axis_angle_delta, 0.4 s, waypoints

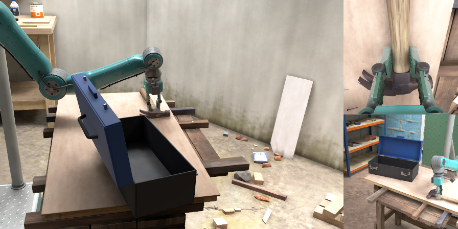R 952 -56 48, 8 19 -98, 99 5 9, 25. Camera 677 -1425 627, 23 89 -40, 97 -23 5

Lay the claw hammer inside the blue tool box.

position: 1.8 -3.3 3.0; rotation: -0.15 0.07 0.99 9.2; gripper: 0.0
